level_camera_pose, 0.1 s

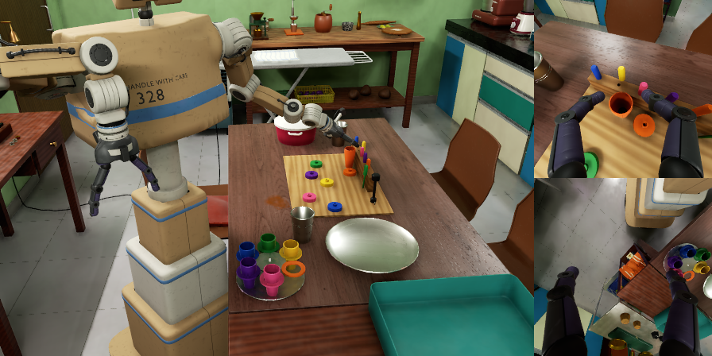R -322 521 884, 0 100 0, 74 0 68, 126, tips 0 -74 146, 0 74 147. L 314 759 1689, 69 62 37, 46 0 -89, 54, tips 0 36 146, 0 -35 146. Base. Camera 882, -1 48 88, 100 2 0
R420630471500600500574500568126t500500500i500500500 L578690672569562537546500411054t500500500i500500500 B500500500

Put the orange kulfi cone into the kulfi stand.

L578690673569562537547500412054
